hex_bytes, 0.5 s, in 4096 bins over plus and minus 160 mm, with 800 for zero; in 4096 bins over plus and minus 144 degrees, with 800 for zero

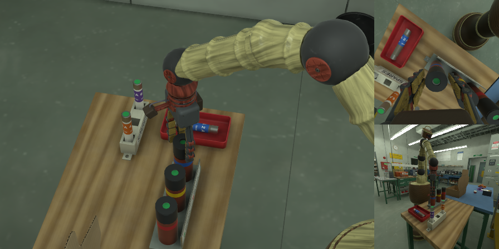R -22 1245 961, 0 100 -1, 42 -1 -91, 64. Base. Camera 1399, -1 77 64, 100 1 0

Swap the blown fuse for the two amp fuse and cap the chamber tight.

7FC8077FE7FD805473837800800800
